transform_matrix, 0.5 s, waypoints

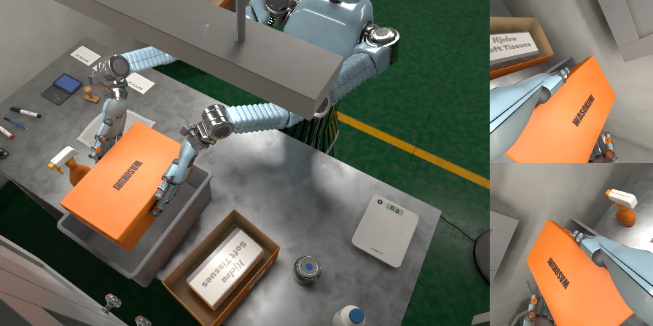R 752 -281 333, 26 96 -12, 63 -26 -74, 54, tips 57 140 61, 29 205 87, 5 218 92, -19 206 88, -45 175 77. L 755 -194 332, 27 -96 -12, -63 -26 73, 54, tips 57 -140 61, 29 -204 87, 4 -217 92, -20 -206 88, -45 -175 77. Camera 1036 288 1188, -44 -27 -86, -53 85 1
right matrix: 0.734 0.626 0.263 0.752 -0.121 -0.261 0.958 -0.281 0.668 -0.735 -0.116 0.333; gripper: 0.054; thumb: 0.057 0.140 0.061; index: 0.029 0.205 0.087; middle: 0.005 0.218 0.092; ring: -0.019 0.206 0.088; little: -0.045 0.175 0.077
left matrix: 0.729 -0.630 0.267 0.755 0.122 -0.265 -0.957 -0.194 0.674 0.730 -0.116 0.332; gripper: 0.054; thumb: 0.057 -0.140 0.061; index: 0.029 -0.204 0.087; middle: 0.004 -0.217 0.092; ring: -0.020 -0.206 0.088; little: -0.045 -0.175 0.077

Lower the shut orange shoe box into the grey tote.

right matrix: 0.732 0.631 0.257 0.752 -0.134 -0.237 0.962 -0.276 0.668 -0.739 -0.089 0.314; thumb: 0.057 0.141 0.061; index: 0.029 0.204 0.087; ring: -0.019 0.203 0.092; little: -0.045 0.173 0.080
left matrix: 0.731 -0.631 0.259 0.753 0.134 -0.240 -0.962 -0.199 0.669 0.738 -0.091 0.313; index: 0.030 -0.205 0.086; middle: 0.004 -0.217 0.093; ring: -0.020 -0.202 0.094; little: -0.044 -0.174 0.079
